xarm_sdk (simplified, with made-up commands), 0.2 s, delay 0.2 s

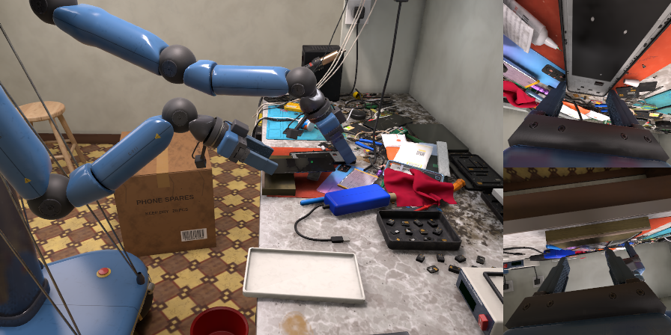R 641 -63 63, 86 9 -51, -11 99 0, 69. L 841 70 23, 56 4 -83, -13 99 -4, 75. Camera 631 -881 474, -3 88 -47, 100 3 0
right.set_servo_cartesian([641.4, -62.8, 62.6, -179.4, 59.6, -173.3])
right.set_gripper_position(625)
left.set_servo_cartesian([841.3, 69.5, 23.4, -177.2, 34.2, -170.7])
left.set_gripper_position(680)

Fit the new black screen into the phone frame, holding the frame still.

right.set_servo_cartesian([649.5, 7.0, 55.2, -179.6, 59.1, -172.7])
right.set_gripper_position(497)
left.set_servo_cartesian([841.5, 69.3, 22.5, -177.0, 34.1, -170.7])
left.set_gripper_position(651)
